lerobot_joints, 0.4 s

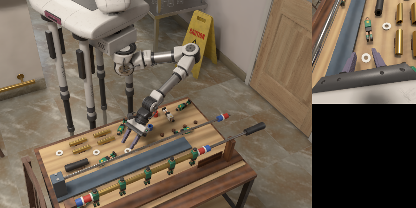R joints -46 104 103 140 93 26 -4, 531 -269 71, 0 -71 -71, -100 0 0, 46. Torso joints 586. Base. Camera 1338 -1047 1371, -47 57 -68, 75 66 4
{"j1.pos": -46.3, "j2.pos": 104.2, "j3.pos": 102.8, "j4.pos": 139.8, "j5.pos": 93.4, "j6.pos": 26.0, "j7.pos": -4.2, "grip.pos": 42, "t1.pos": 585.7, "forward.pos": 0.0, "left.pos": 0.0, "turn_left.pos": 0.0}

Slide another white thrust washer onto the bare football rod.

{"j1.pos": -44.6, "j2.pos": 100.1, "j3.pos": 108.7, "j4.pos": 138.4, "j5.pos": 103.0, "j6.pos": 25.4, "j7.pos": -7.6, "grip.pos": 5, "t1.pos": 585.8, "forward.pos": 0.0, "left.pos": 0.0, "turn_left.pos": 0.0}
